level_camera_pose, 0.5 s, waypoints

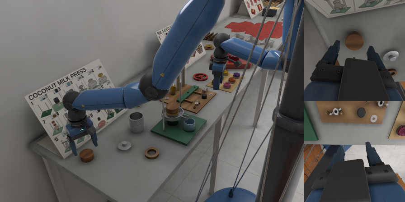R 294 661 1172, 0 100 0, 41 0 91, 61. L -314 728 820, 0 100 0, 82 0 57, 78. Base. Camera 788, -3 54 84, 100 6 0
R573665543500600500541500591061 L422682455500600500582500557078 B500500500

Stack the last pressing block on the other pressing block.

L421692455
